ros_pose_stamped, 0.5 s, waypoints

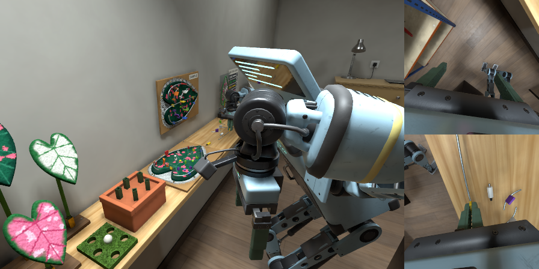R 274 -520 875, 0 -1 -100, 86 -51 0, 4. L 406 439 1081, 0 0 -100, 0 -100 0, 110. Base. Camera 502 732 1390, -4 -91 -41, -100 4 0
right_pose: {position: {x: 0.2745, y: -0.5200, z: 0.8747}, orientation: {x: 0.869, y: 0.495, z: 0.000, w: 0.003}}
right_gripper: {position: 0.0040}
left_pose: {position: {x: 0.4062, y: 0.4392, z: 1.0806}, orientation: {x: 1.000, y: 0.001, z: 0.000, w: 0.000}}
left_gripper: {position: 0.1100}
base: {forward: 0.0000, left: 0.0000, turn_left: 0.000}

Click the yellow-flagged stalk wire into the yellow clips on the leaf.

right_pose: {position: {x: 0.3228, y: -0.4593, z: 0.9105}, orientation: {x: 0.692, y: 0.722, z: 0.000, w: 0.000}}
right_gripper: {position: 0.0000}
left_pose: {position: {x: 0.4065, y: 0.4392, z: 1.0805}, orientation: {x: 1.000, y: 0.001, z: 0.000, w: 0.000}}
base: {forward: 0.0002, left: 0.0003, turn_left: 0.000}
